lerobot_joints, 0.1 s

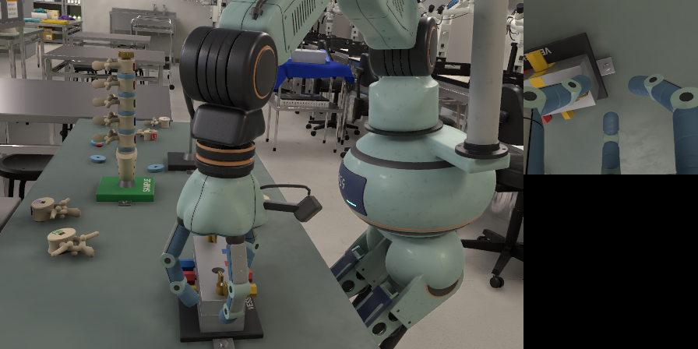R joints -50 58 54 -8 62 10, 406 511 72, 0 -1 -100, 73 69 -1, 43, tips 0 -31 147, 25 14 147, -25 15 147. Torso joints 243. Base. Camera 482 1003 378, -22 -93 -31, -98 20 8
{"j1.pos": -49.7, "j2.pos": 58.3, "j3.pos": 54.0, "j4.pos": -8.1, "j5.pos": 62.4, "j6.pos": 9.7, "grip.pos": 31, "thumb_x.pos": 0.0, "thumb_y.pos": -31.1, "thumb_z.pos": 147.2, "index_x.pos": 25.0, "index_y.pos": 14.3, "index_z.pos": 146.8, "middle_x.pos": -25.0, "middle_y.pos": 14.8, "middle_z.pos": 147.0, "t1.pos": 243.2, "forward.pos": 0.0, "left.pos": 0.0, "turn_left.pos": 0.0}

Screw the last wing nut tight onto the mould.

{"j1.pos": -47.7, "j2.pos": 60.1, "j3.pos": 50.0, "j4.pos": -7.9, "j5.pos": 63.9, "j6.pos": 9.4, "grip.pos": 30, "thumb_x.pos": 0.0, "thumb_y.pos": -29.3, "thumb_z.pos": 146.8, "index_x.pos": 24.5, "index_y.pos": 13.8, "index_z.pos": 146.8, "middle_x.pos": -25.5, "middle_y.pos": 14.6, "middle_z.pos": 146.9, "t1.pos": 243.2, "forward.pos": -0.1, "left.pos": -0.1, "turn_left.pos": 0.0}
